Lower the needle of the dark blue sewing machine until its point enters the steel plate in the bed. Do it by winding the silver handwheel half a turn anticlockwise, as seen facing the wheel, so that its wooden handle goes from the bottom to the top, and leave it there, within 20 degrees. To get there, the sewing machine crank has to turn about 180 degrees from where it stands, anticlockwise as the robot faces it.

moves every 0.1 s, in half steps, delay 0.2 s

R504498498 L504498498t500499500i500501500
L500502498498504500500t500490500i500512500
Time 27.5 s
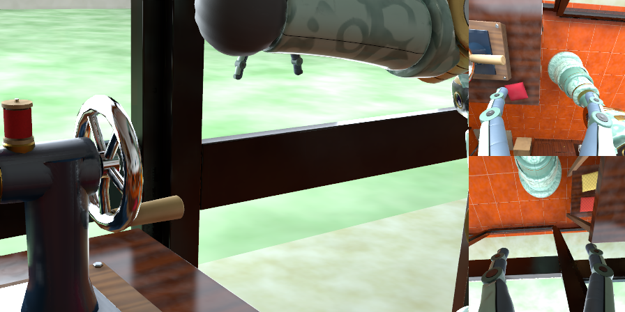C517 R540534529500600500417500444083t500451596i500549597e599501551 L512537474500600500583500556083t500550596i500451597e502514415

L496508496496512502500t500488500
L492516493494522502500t500491501i500508502
L491522491492530501500t500480500i500530498
L489524489490534503500t500500499i500502499
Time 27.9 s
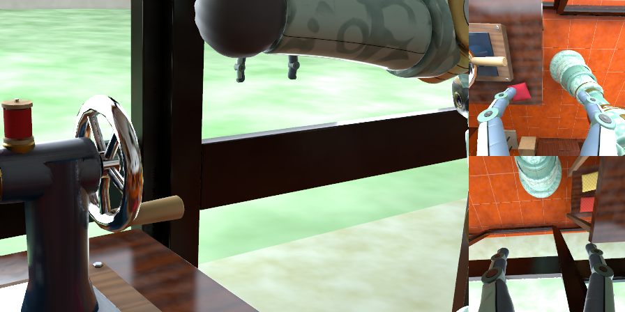C517 R540534528500600500417500444083t500451596i500549597e599501551 L510540473499600496589502546065t500538597i500462598e502515415

L487524489490536503500t500503499i500497498
L487524491490534503500t500508499
L487524491490534503500
L489524489488534501500
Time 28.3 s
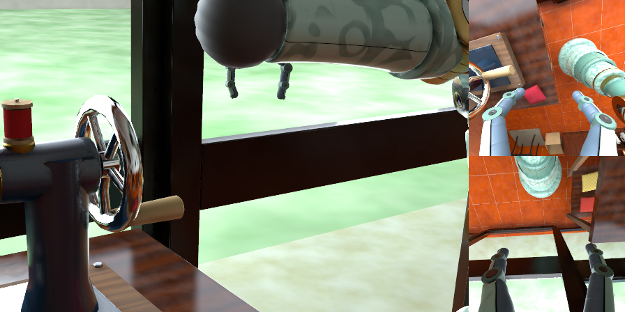C517 R540534528500600500417500444083t500451596i500549597e599501551 L507545471496599490597507523060t500537597i500466597e502518415

L489524489490534501500
L487524491490534503500
L487524491490536503500
L487524489490536503500
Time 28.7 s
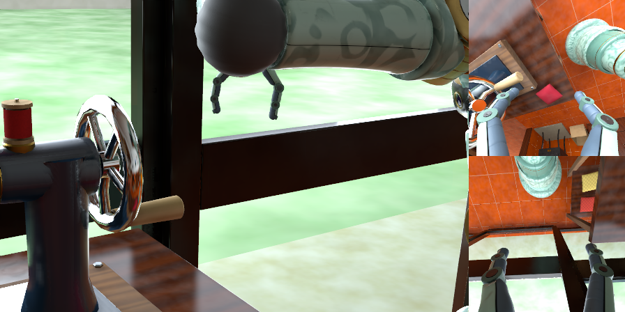C517 R540534528500600500417500444083t500451596i500549597e599501551 L504551469491598483600509496063t500537597i500463597e502519414

L489524489490534503500
L489524489490534501500
L487524491490534501500
L487524489490534503500
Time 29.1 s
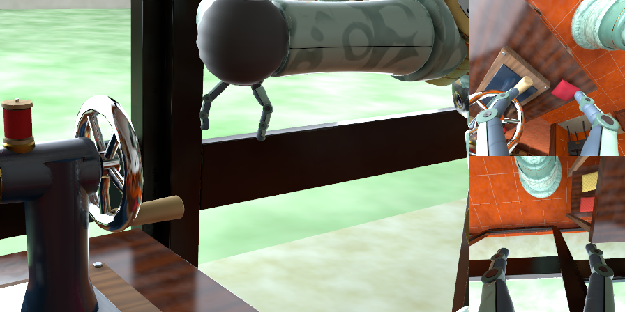C517 R540534528500600500417500444083t500451596i500549597e599501551 L500557466484596478595509469063t500537597i500463597e503522413

L489524489490534503500
Re498502498 L489524489490534503500e502498496
L487524489490534503500
L487524489490534501500
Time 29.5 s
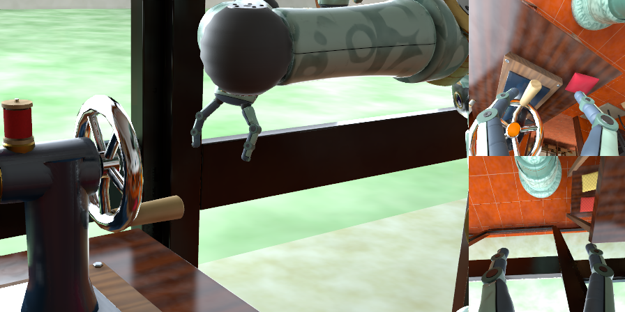C517 R540534528500600500417500444083t500451596i500549597e599501551 L497563464476594476583507445063t500537597i500463597e503523411

R502500500 L489524491490534501500
L489524491490532503500
L491520491492530503500
L495514492494522502500
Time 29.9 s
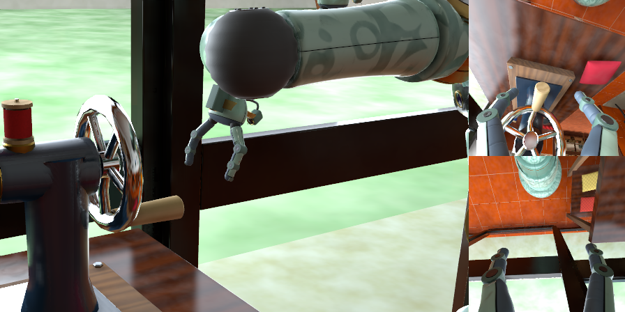C517 R540534529500600500417500444083t500451596i500549597e599501551 L493569462468592476566503425063t500537597i500463597e505524410

L496508494496514500500
L498504498
L502500500498502502500
hold
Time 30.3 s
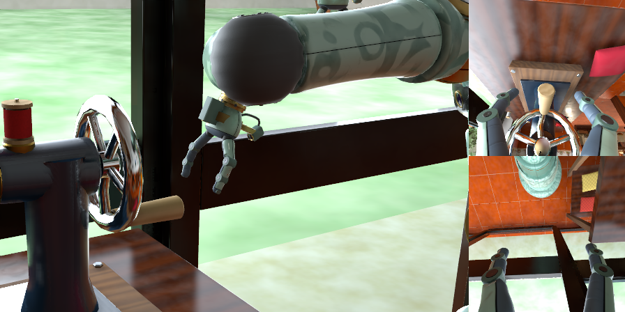C517 R540534529500600500417500444083t500451596i500549597e599501551 L491571461465591476556500417063t500537597i500463597e506525408

L504498498500500500500
hold
R504498498
hold
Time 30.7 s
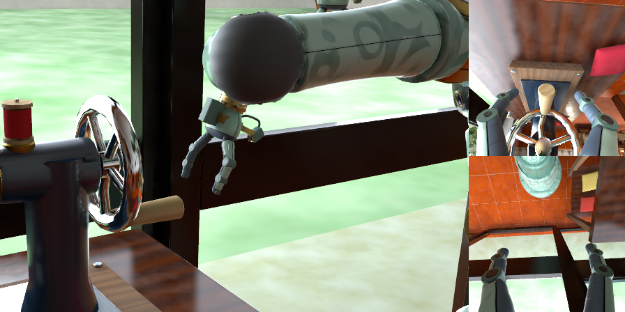C517 R540534529500600500417500444083t500451596i500549597e599501551 L492571461465591476556500417063t500537597i500463597e506525408

hold
L504496498
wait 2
L502500500t500498500i500501500
L498512496t500487500i500512500
L495526492
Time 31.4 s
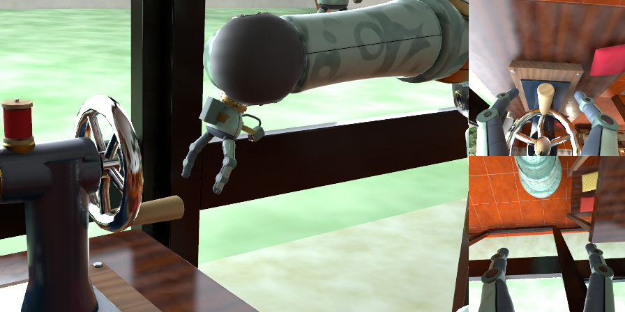C517 R540534529500600500417500444083t500451596i500549597e599501551 L492571461465591476556500417063t500537597i500463597e506525408

L487538485t500491500i500512500
L477546480t500496500i500505500e500496494
L470540476i500505500
L464528473t500497500
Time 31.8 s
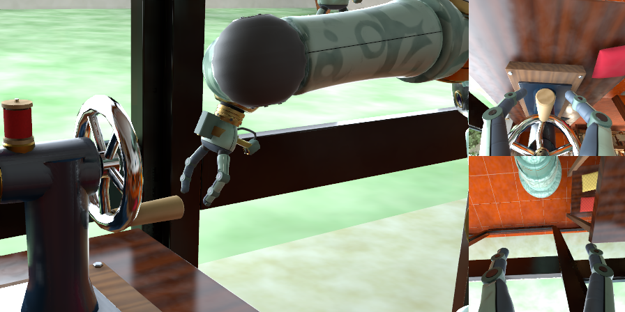C517 R540534528500600500417500444083t500451596i500549597e599501551 L488579458465591476556500417038t500525597i500476597e507525407

L460514471t500498499i500512498
L462504471t500484495i500528489
L472500478t500493498i500508498
L481498486t500502501i500492502
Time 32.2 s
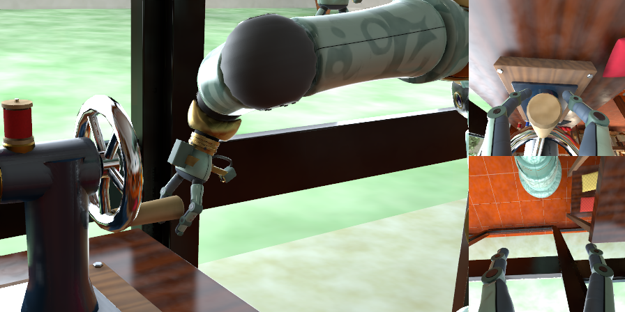C517 R540534528500600500417500444083t500451596i500549597e599501551 L480584453465591476556500417028t500522596i500483596e509526404

L493498491i500482505
L500498496i500488503
Li500495501
Li500499500
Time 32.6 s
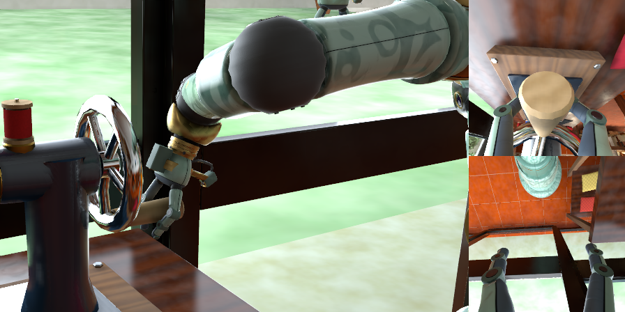C517 R540534529500600500417500444083t500451596i500549597e599501551 L476584450465591476556500417030t500521596i500480597e510526403

Lt500495500i500505500
hold
Lt500495500i500505500
Lt500495500i500505500
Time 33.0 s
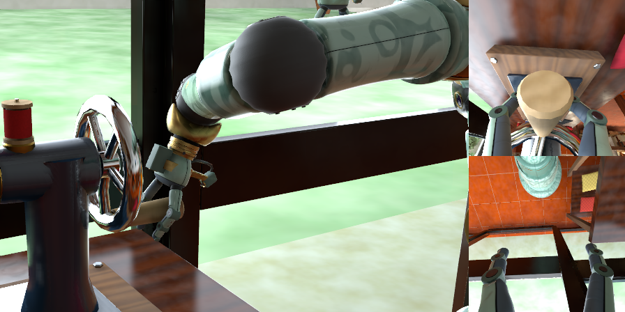C517 R540534529500600500417500444083t500451596i500549597e599501551 L476584450465591476556500417025t500518597i500482597e510526403

Lt500495500i500505500
Lt500495500i500505500
Lt500495500i500505500
Lt500495500i500505500
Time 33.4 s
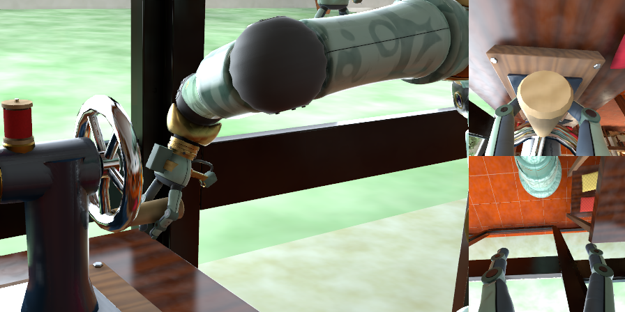C517 R540534529500600500417500444083t500451596i500549597e599501551 L476584450465591476556500417014t500512597i500487597e510526403

Lt500495500i500506500
Lt500495500i500506500
Lt500495500i500506500
Lt500497499i500503499
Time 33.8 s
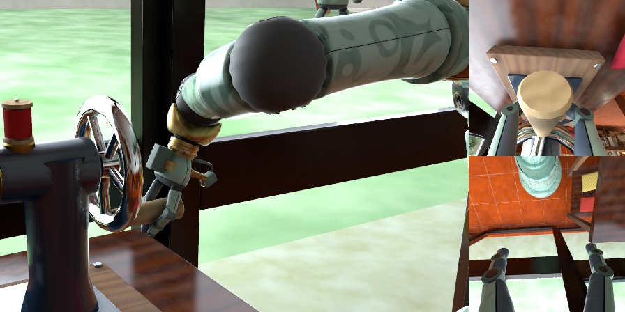C517 R540534529500600500417500444083t500451596i500549597e599501551 L476584450465591476556500417001t500506597i500494597e510526403

Lt500486492i500520487
Lt500476481i500532469
L502496502t500472472i500535456
L497496510i500534459
L490494519t500472471i500533461
L484486531t500470467i500532459
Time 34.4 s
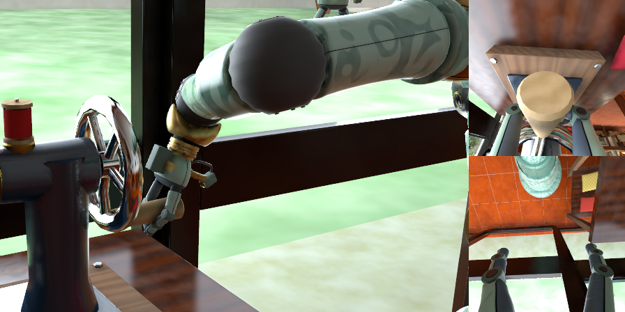C517 R540534528500600500417500444083t500451596i500549597e599501551 L476584450465591476556500417000t500503596i500499594e509525403

L477480540i500532460
L477470540t500469466i500531461
L481460537t500469468i500531456
L483456533
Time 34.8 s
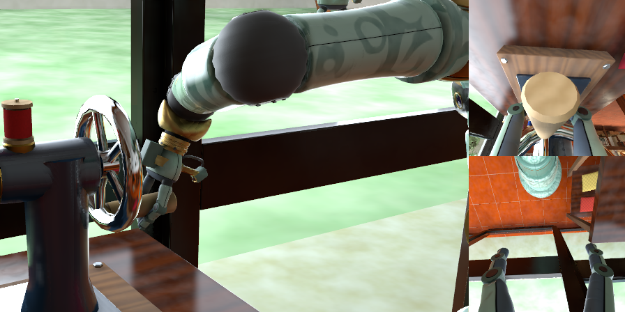C517 R540534529500600500417500444083t500451596i500549597e599501551 L472583456465591476556500417000t500504595i500501593e505524410

L488444527
L492442519
L497442514i500532456
L502444506
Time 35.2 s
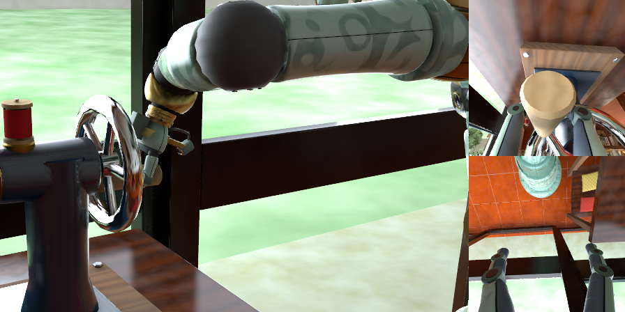C517 R540535529500600500417500444083t500451596i500549597e599501551 L467574463465591476556500417000t500504595i500500593e502522414

L506444498t500470469
L509444493
L513446487
L516452481
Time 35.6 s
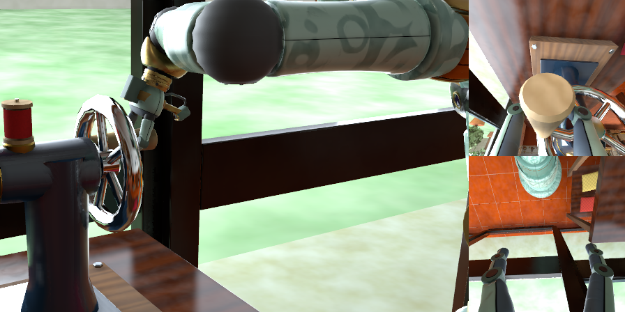C517 R540534529500600500417500444083t500451596i500549597e599501551 L467563464465591476556500417000t500504595i500501593e502521414

L520454476
L522460472
L524464470
L529470464e520516476
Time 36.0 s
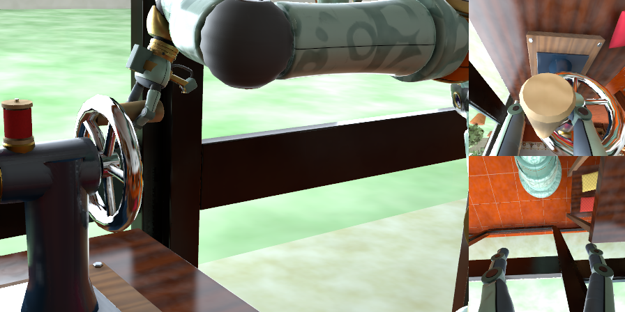C517 R540534529500600500417500444083t500451596i500549597e599501551 L470553460465591476556500417000t500504595i500500593e505522409

L529476462e520520474
L527482468
L522488478
L513490487
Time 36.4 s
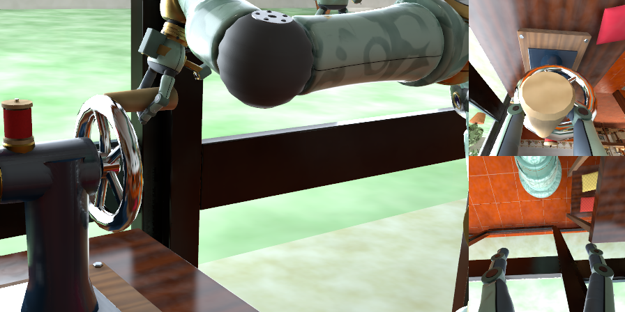C517 R540534529500600500417500444083t500451596i500549597e599501551 L475549452465591476556500417000t500504595i500500593e509526403

L508492495
hold
hold
Le496488504
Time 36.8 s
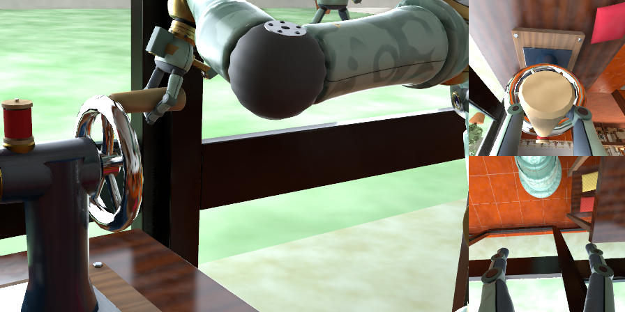C517 R540534529500600500417500444083t500451596i500549597e599501551 L476549450465591476556500417000t500504595i500500593e511527402

Le498480500
Re494502498 Le500476498
Re496504498 Le500476498
Re494504498 Lt500470470e500476500
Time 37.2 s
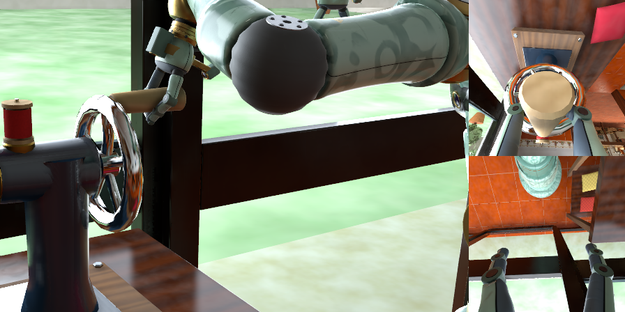C517 R540534529500600500417500444083t500451596i500549597e599501551 L476549450465591476556500417000t500504595i500500593e511523401

Le502472500
hold
Li500532455e500474504
Le500468504
